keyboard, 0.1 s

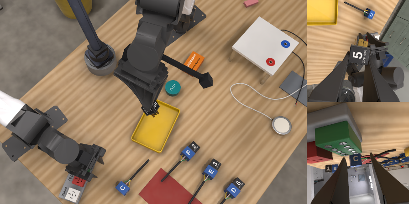R -148 890 138, 66 68 -30, 41 1 91, 38. L 3 668 253, -28 87 -40, -39 -49 -78, 27. Camera 1724, 1 93 36, 100 -1 0

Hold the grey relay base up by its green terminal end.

R> a3 s1 q1 L> x10
